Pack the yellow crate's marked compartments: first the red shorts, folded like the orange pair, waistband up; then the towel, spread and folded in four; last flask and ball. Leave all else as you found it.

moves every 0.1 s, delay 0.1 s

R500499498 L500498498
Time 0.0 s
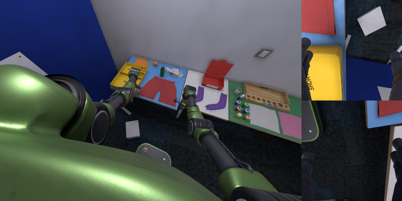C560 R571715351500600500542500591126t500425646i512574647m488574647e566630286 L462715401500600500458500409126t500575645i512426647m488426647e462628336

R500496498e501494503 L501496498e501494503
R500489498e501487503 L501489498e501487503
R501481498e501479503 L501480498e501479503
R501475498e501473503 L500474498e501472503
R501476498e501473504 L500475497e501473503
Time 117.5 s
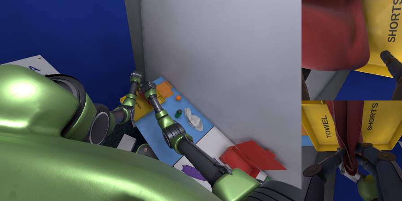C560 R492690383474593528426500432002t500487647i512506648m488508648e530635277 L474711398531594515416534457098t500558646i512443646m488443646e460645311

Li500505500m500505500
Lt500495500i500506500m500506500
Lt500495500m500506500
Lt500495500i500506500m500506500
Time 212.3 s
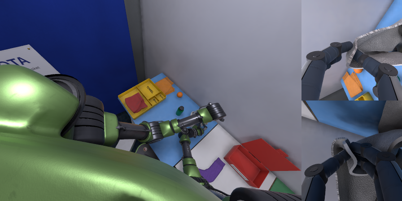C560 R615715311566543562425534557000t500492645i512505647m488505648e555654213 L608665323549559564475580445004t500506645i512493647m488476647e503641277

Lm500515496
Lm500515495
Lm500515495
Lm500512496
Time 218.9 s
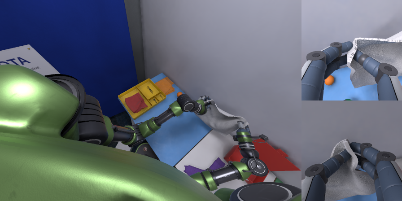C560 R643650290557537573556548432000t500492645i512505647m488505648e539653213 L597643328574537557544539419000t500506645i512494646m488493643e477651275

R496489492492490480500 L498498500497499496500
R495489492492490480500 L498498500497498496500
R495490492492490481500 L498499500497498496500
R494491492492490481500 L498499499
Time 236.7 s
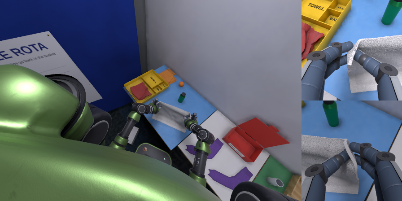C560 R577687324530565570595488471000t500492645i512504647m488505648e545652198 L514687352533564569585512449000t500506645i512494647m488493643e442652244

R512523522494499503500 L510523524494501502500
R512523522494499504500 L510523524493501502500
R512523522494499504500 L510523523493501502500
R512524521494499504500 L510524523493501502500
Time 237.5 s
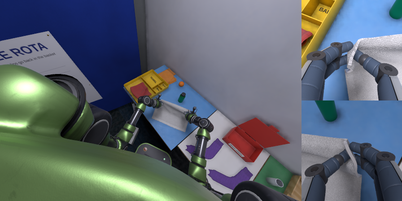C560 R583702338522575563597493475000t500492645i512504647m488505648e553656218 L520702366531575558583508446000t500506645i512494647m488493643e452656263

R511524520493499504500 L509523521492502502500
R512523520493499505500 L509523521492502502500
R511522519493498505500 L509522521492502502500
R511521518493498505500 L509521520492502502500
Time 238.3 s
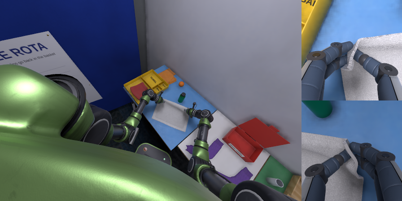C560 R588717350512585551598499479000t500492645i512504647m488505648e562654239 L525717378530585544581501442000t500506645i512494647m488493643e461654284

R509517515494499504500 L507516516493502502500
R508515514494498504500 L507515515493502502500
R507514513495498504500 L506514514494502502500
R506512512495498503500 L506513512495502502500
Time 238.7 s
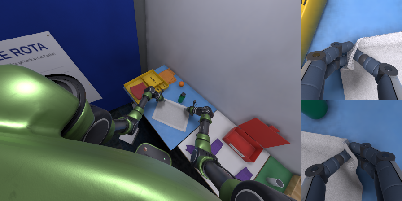C560 R591723354507589545598502481000t500492645i512504647m488505648e567652249 L528723383529589536580498440000t500506645i512494647m488493643e465652295

R506511510496498503500 L505511511495502501500
R505509509496498502500 L504509509496502501500
R504506506 L502505507
R502503503 L501503503
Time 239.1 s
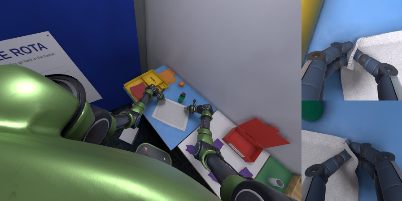C560 R592726358504591541599504483000t500492645i512504647m488505648e572648257 L529727386529591531578496438000t500506645i512494647m488493643e469648304

hold
hold
hold
hold
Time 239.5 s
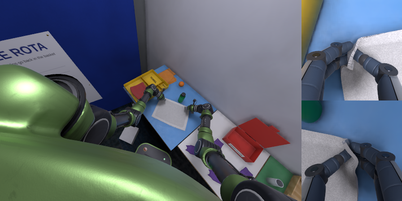C560 R593727358503591541599504484000t500492645i512504647m488505648e573647259 L530727387528591530578496438000t500506644i512494647m488493643e469647306

R501499499t500519489i500486492m500483491 L499499500499500500500t500514501i500488500m500489504
Rt500502497i500502498m500501497 L498499500t500525500i500477499m500478503
R502499498t500482500i500521500m500520499 L497499500t500535500i500467498m500468503
R502499498t500477501i500526500m500526499 L497499500t500521500i500479500m500481501
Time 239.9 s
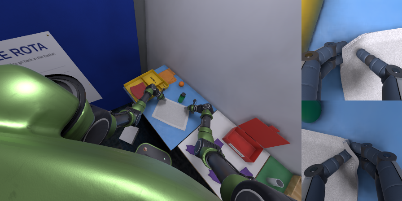C560 R593727358503591541599504484000t500492644i512507646m488507647e573647260 L529727387528591529578496438025t500522645i512480646m488479647e469647306

R502499497t500475501i500523501m500524500 Lt500506501i500492501m500493500
R502499497t500487500m500513500 L497499500t500497501i500501501m500501500
R502499497t500495500i500505500m500505500
R503499498m500501500 L497499500t500498500i500502500
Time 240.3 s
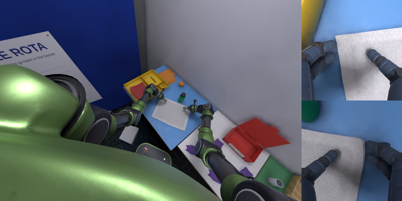C560 R594727358503591541599504484047t500467645i512531647m488531646e573647259 L529727387528591529578495438050t500534646i512467646m488467647e469647307

R503499498t500501500 L497499500
hold
R502499498 L497499500
R502498498 L498498500
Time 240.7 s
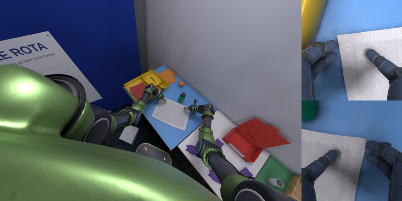C560 R595727358503591541599504484047t500467645i512532647m488532646e573647259 L528727388528591529578495438049t500533646i512468647m488468647e469647307

R502494497 L498494499
R501488496 L498488498
R499482495 L497482497
R499477495 L497477496
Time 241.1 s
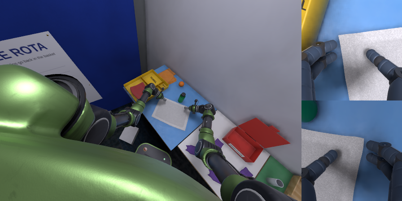C560 R595725357503591541599504484047t500467645i512532647m488532646e573647258 L527725388528591529578495438048t500533646i512468647m488468647e469647306

R498474495 L497474495
R498474494 L498474495
R498476495 L498476495
R499479496 L498479496
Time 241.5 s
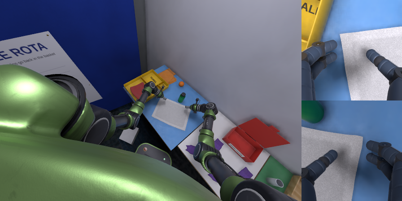C560 R595718356503591541599504484047t500467645i512532647m488532646e572649255 L527718387528591529578495438048t500533646i512468647m488468647e467649302

R499486497 L498486497
hold
R500496498
R500498499
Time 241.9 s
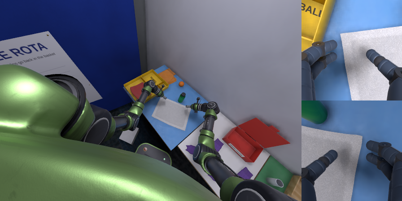C560 R595714355503591541599504484047t500467645i512532647m488532646e571650253 L526714386528591529578495438048t500533646i512468647m488468647e466649301

L500499499
hold
hold
hold
L500499499
L501499499
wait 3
R499499499503508502500t500499500i500501500m500501500 L499499499501501500500t500501500i500499500m500499500
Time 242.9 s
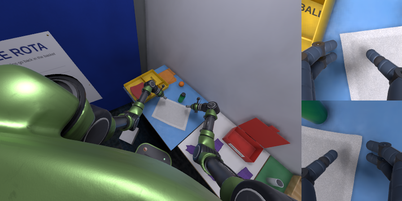C560 R595713355503591541599504484047t500467645i512532647m488532646e571650253 L527713386528591529578495438048t500533646i512468647m488468647e467649301

R499498499507515503500 L499499498501502501500
R499497498509520504500 L499498497501503501500
R499495497510522505500t500499500 L499497496501503502500
R500492496511523506500 L499497496502504502500
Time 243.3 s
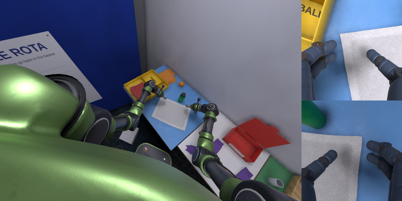C560 R595713355506589545596507472049t500467645i512532647m488532646e569651249 L526713386528591529577496436050t500534646i512467646m488467647e466650300

R501491496511523507500 L499497496502504502500
R501489495511523508500 L499498497502504502500
R502488495511523509500 L499498496502504502500
R502487494510522510500 L499498496502504502500
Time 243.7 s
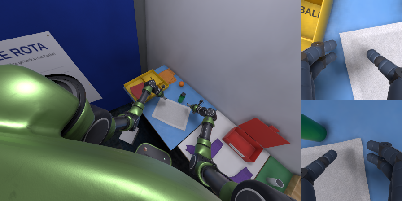C560 R595710354512585552585518451049t500466645i512533647m488532646e564654241 L526713385528591530575499433050t500534646i512467646m488467647e467650300

R502486494510522510500 L499497495502505502500
R503485493510522511500 L499497496502505502500
R503484493510521512500 L499497496502505502500
R504484493511521513500 L499498495502505503500
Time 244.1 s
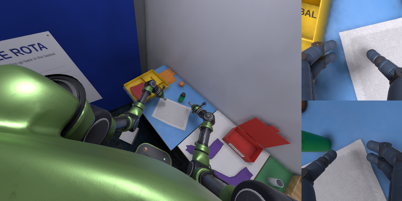C560 R596706353516580557569533435049t500466645i512533647m488532646e560655233 L526712384527591530571502430050t500534646i512467646m488467647e467650299

R505484493511520513500 L499498495502505503500
R506484493510520514500 L499498495502506503500
R506484493510520514500 L498497495502506503500
R506484493510520515500 L498497495502506503500
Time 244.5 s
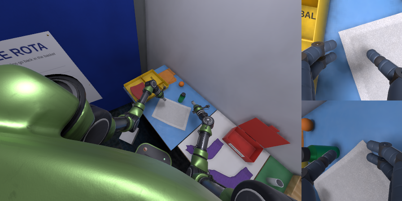C560 R598701351518576562547549427049t500466645i512533647m488532646e557656227 L526712383526591531567506426050t500534646i512467646m488467647e467650299

R506485492510519515500 L498497495502506503500
R507486493510519515500 L499498495502506503500
R508487493509518516500 L499498495502506503500
R508487493509518516500 L499498495503507503500
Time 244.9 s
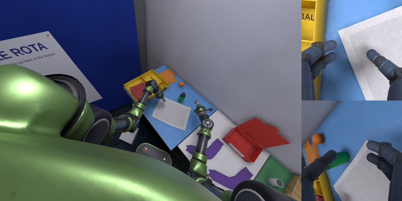C560 R600697349519573566522562425049t500466645i512533647m488532646e555656222 L525711381525592531562510422050t500534646i512467646m488467647e467650298

R508487493510518517500 L498498495503507503500
R509489493510518517500 L498498494503507503500
R510489494510518517500 L498498495503507503500
R510490495509517517500 L499498494502507503500
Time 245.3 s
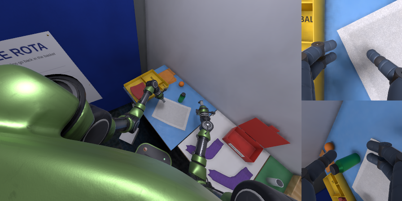C560 R603693347519569569495571430049t500466645i512533647m488532646e553656219 L525711380524592532555514418050t500534646i512467646m488467647e467651297

R510491495509517517500 L499498495502507504500
R511493496509517517500 L499498495502507504500
R512493496510517518500 L498498495503507504500
R512494496510517518500 L498499495503507503500
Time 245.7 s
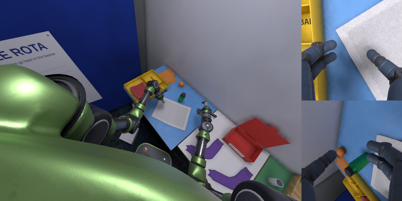C560 R606690346520566573469574441049t500466645i512533647m488532646e553656218 L525710379523592532548518414050t500534646i512467646m488467647e467651297

R512495496510516518500 L498499494503507503500
R511496496509516518500 L498499494503507503500
R511497496509516518500 L498499494503508504500
R511498495509516519500 L498499495503508504500
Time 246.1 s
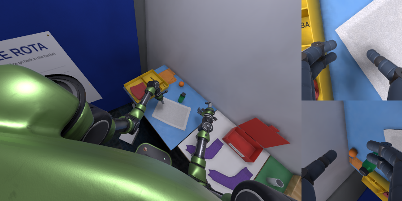C560 R610689345520562576446571456049t500466645i512533647m488532646e552656218 L524710377523591534541522412050t500534646i512467646m488467647e467651296

R510499495509516519500 L498499495503508504500
R510500495509516519500 L498499495502507504500
R509501495509516518500 L498500495502507504500
R509502495509516518500 L498500495502508503500
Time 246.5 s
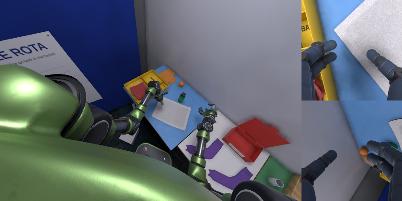C560 R613688344521559578425561474049t500466645i512533647m488532646e553656218 L524710376522591534532527409050t500534646i512467646m488467647e468651295

R508503495509516519500 L498500495501508503500
R508503496509516519500 L498500495501508504500
R507504495509516519500 L498500495500508504500
R507505495509516519500 L498500495500508504500
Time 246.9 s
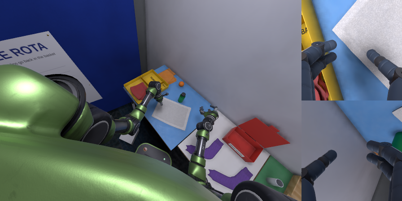C560 R616689343523555580412546493049t500466645i512533647m488532646e553656219 L523710375521592534523529407050t500534646i512467646m488467647e468651295

R506506495509516519500 L498500495500508504500
R506507495509516519500 L498501495501508504500
R505507496508516519500 L498501495501508504500
R504508496508516519500 L498501495501508504500
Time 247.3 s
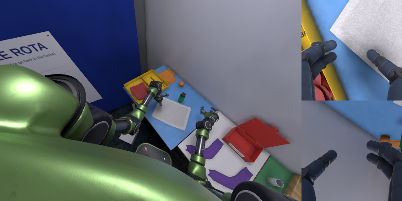C560 R619691342525552581404526513049t500466645i512533647m488532646e554656220 L523710373520592533514530406050t500534646i512467646m488467647e469651295

R503509496507516519500 L498501496500507504500
R502510496507516519500 L498502496500507504500
R501511496507516519500 L498502496500507503500
R500512496507517519500 L498502496500508503500
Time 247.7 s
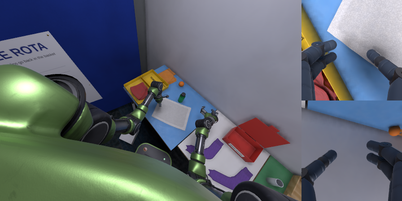C560 R620694341529551581405505531049t500466645i512533647m488532646e554656222 L522711372519593531505531405050t500534646i512467646m488467647e469651296

R499513496506517519500 L499502496500508503500
R498513496506517519500 L498502496501507504500
R497514496505517519500 L499502496501507504500
R495514496504517519500 L498502496501507504500
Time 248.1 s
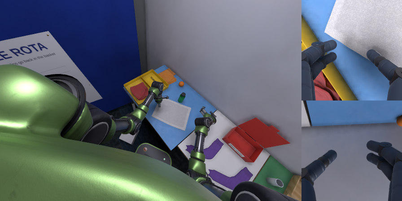C560 R620698340533552579414483547049t500466645i512533647m488532646e555656224 L522712371518594530496531405050t500534646i512467646m488467647e470651296

R494515497504517520500 L498502496500507503500
R493515497503517520500 L498503496500507503500
R491516497503517520500 L498503496500507503500
R489516497502517519500 L498503496500507503500
